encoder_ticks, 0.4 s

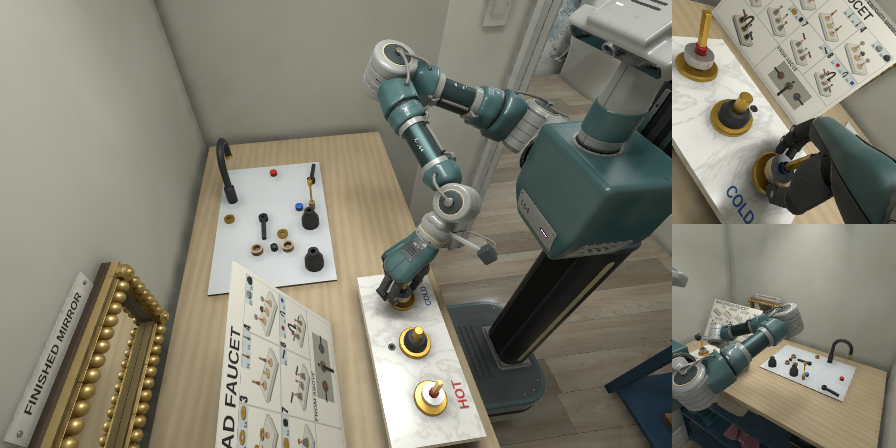R joints 111 18 -109 131 57 -70 98, 394 88 81, 1 -1 -100, 92 40 0, 39, tips 15 19 124, 24 72 125, 6 74 125, -10 43 56, -22 42 51. Torso joints 584. Base. Camera 566 456 717, -7 -67 -74, -99 12 -2
3306,2256,805,3533,2700,1254,3168,39,15,19,124,24,72,125,6,74,125,-10,43,56,-22,42,51,584,0,0,2048

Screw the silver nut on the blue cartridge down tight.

3359,2350,717,3489,2836,1632,2616,40,15,18,124,24,74,125,6,75,125,-10,41,60,-21,38,56,582,0,0,2048
